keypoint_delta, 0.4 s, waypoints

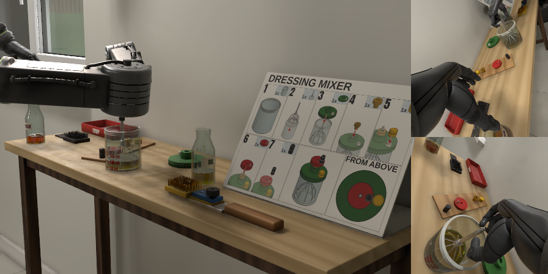R -213 261 1429, 0 100 7, -4 -7 100, 13, tips 14 21 90, 14 57 92, 5 37 61, -8 34 54, -18 33 49. L -528 181 1642, 9 100 -1, -99 9 5, 77, tips 13 5 104, 18 -84 106, 3 -84 105, -11 -84 102, -23 -81 89. Base. Camera 394, 0 21 98, 100 -1 0

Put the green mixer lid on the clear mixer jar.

R500452501501501495500500504t500500500i500500500m500500500r500500501l500500500 L500500500495500500504500500i500500500m500500501r500500500l499497498 B500500500
